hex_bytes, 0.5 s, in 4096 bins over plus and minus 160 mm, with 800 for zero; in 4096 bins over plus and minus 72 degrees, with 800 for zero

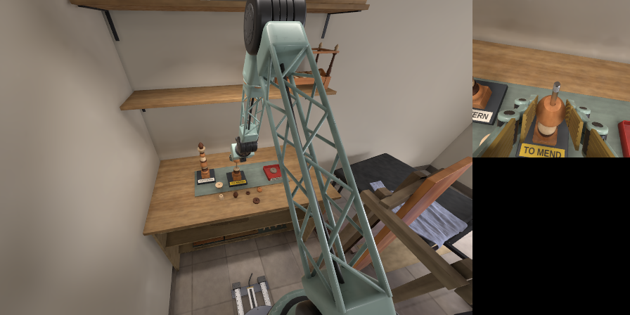R 4 704 862, -14 77 63, 98 0 22, 50. Base. Camera 934, 0 63 78, 100 0 0

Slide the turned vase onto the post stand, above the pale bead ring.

6267F9A32800800800A04800800800
